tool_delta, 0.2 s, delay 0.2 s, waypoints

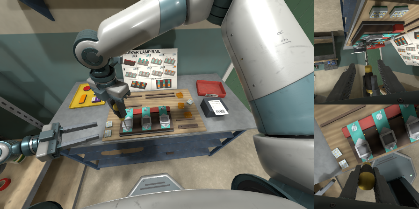R -159 362 269, -2 100 2, 90 3 -43, 29. L -270 420 215, 86 26 43, -45 0 90, 54. Base. Camera 575, 0 75 66, 100 0 0

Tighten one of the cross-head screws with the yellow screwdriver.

R501500497500499469491 L500500500500499501500 B500500500
